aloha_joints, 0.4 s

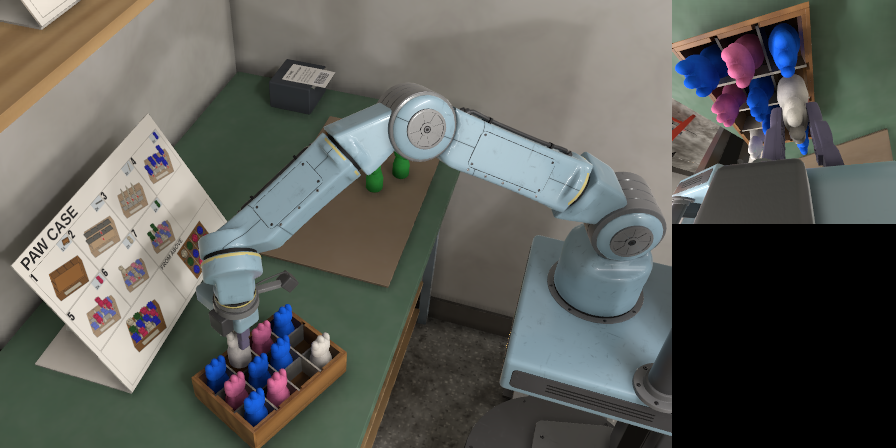R joints -20 56 27 72 -46 68 -35, 591 349 918, 1 -1 -100, 92 -40 1, 23. Torso joints 542. Base. Camera 202 998 1866, 24 -69 -68, -94 -34 1
[-0.348, 0.976, 0.464, 1.253, -0.796, 1.195, -0.606, 0.31, 0.542, 0.000, 0.000, 0.000]

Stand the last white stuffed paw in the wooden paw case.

[-0.344, 1.033, 0.470, 1.267, -0.818, 1.121, -0.551, 0.26, 0.542, 0.000, 0.000, 0.000]
